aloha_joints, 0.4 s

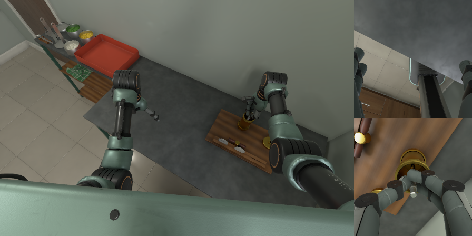R joints 35 9 51 7 -87 -12, 592 -321 142, 0 0 -100, 99 12 0, 0, tips 0 -11 146, 12 0 144, -12 11 148. L joints 13 -8 98 -8 -112 89, 479 195 218, 0 0 -100, 0 -100 0, 126, tips 0 75 145, 12 -74 147, -12 -74 147. Torso joints 877. Base. Camera 121 5 862, 50 4 -87, 8 -100 0
[0.233, -0.140, 1.719, -0.147, -1.949, 1.549, 1.00, 0.000, 0.075, 0.145, 0.012, -0.074, 0.147, -0.012, -0.074, 0.147, 0.616, 0.154, 0.892, 0.124, -1.513, -0.214, 0.00, 0.000, -0.011, 0.146, 0.012, 0.000, 0.144, -0.012, 0.011, 0.148, 0.877, 0.000, 0.000, 0.000]

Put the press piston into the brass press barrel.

[0.233, -0.140, 1.719, -0.147, -1.949, 1.549, 1.00, 0.000, 0.075, 0.145, 0.012, -0.074, 0.147, -0.012, -0.074, 0.147, 0.602, 0.159, 0.996, 0.129, -1.602, -0.300, 0.21, 0.000, -0.027, 0.145, 0.012, 0.021, 0.146, -0.012, 0.024, 0.146, 0.877, 0.000, 0.000, 0.000]
